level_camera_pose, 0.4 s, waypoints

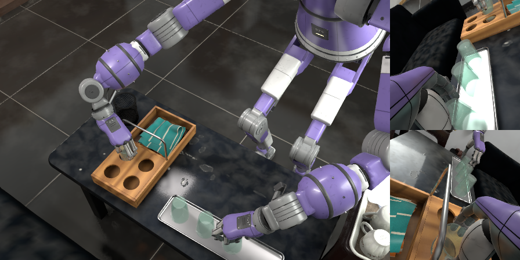R -224 967 684, 0 100 0, 64 0 -76, 48, tips 15 16 124, 24 79 125, 6 77 125, -10 43 56. L 108 973 396, 0 100 0, 100 0 -4, 57, tips 15 -11 125, 24 -82 125, 6 -83 125, -10 -40 66. Base. Camera 1485, 0 79 62, 100 0 0
R444742421500600500564500424048t500500500i500500500m500500500r500500500 L527743349500600500600500496057t500500500i500500500m500500500r500500500 B500500500

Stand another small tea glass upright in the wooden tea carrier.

R444742421500600500564500424050t500499500i500501500m500501500 L527743349500600500600500496025t500487500i500514500m500514500
